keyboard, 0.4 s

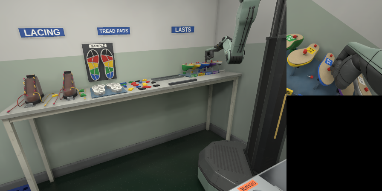R 656 154 1536, -20 95 24, -34 -29 89, 0, tips 27 52 97, 23 56 148, 8 52 90, -13 49 80. Base. Camera 1111, -2 31 95, 100 7 0

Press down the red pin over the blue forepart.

> f2 index -1 0 0
